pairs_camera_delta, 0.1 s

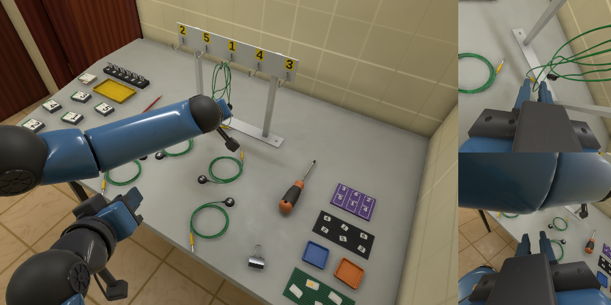R -184 86 525, 3 -26 97, 88 -45 -15, 22. L -36 -97 800, 8 -10 99, 87 -47 -12, 20. Camera 1424, 2 -67 -74

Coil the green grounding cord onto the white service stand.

R: position x=+0 y=+0 z=+0 | L: position x=+0 y=+0 z=+1 rotation rx=+0.0 ry=-0.3 rz=-0.4 grip=-4
